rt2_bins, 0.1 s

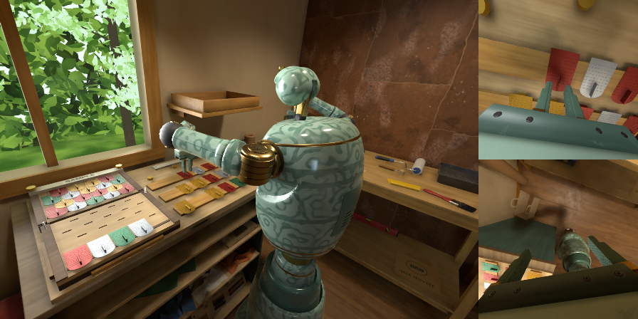R 337 -431 240, 0 1 -100, -86 -50 -1, 110. L 593 141 68, 0 1 -100, 0 -100 -1, 24. Base. Camera -266 687 567, 62 -68 -40, -72 -69 6

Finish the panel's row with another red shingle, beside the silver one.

0 128 128 128 128 128 128 0 127 128 122 128 128 128 200 128 128 128
